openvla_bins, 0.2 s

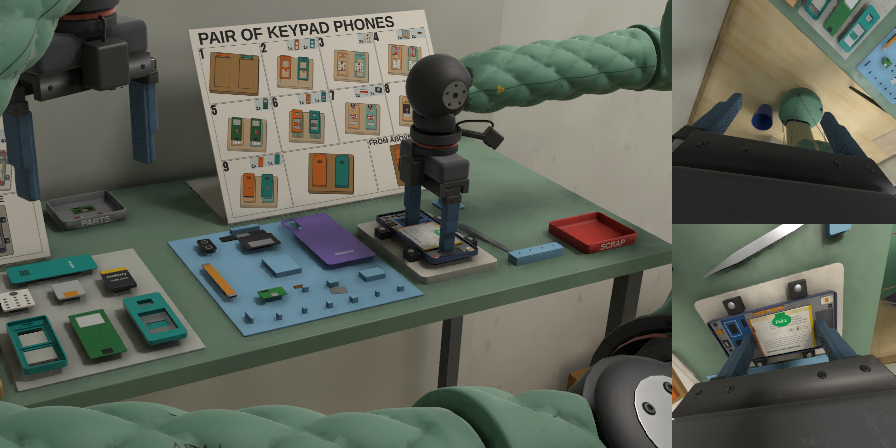R 132 8 1386, -2 91 41, 45 37 -81, 82. L -212 -50 837, -2 91 41, 64 -30 71, 110. Camera 604, 3 -91 -41

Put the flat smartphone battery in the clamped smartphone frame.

128 127 128 128 128 128 191 128 128 128 128 128 128 255
